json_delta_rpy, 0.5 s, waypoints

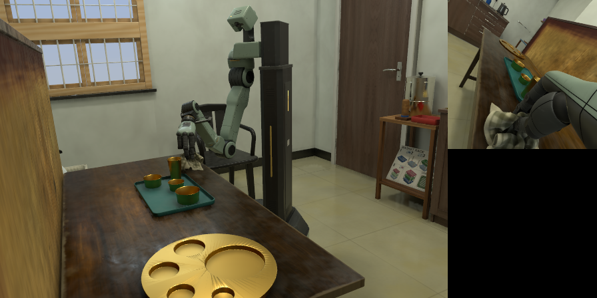R 130 546 776, -9 29 -95, -29 91 30, 0, tips 19 45 149, 30 60 150, 8 61 149, -14 52 68. Base. Camera -608 1824 1185, 40 -88 -25, -92 -40 -5

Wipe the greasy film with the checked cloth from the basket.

{"arm": {"position": {"x": -53.5, "y": 58.5, "z": -34.1}, "rotation": {"roll": 0.3, "pitch": 0.0, "yaw": -0.1}, "thumb": {"thumb_x": 4.8, "thumb_y": 38.4, "thumb_z": -17.6}, "index": {"index_x": -4.3, "index_y": -18.5, "index_z": -8.2}, "middle": {"middle_x": -2.2, "middle_y": -15.9, "middle_z": -9.1}, "ring": {"ring_x": 0.0, "ring_y": 0.1, "ring_z": 0.0}}, "base": {"forward": -0.2, "left": 0.0, "turn_left": 0.0}}
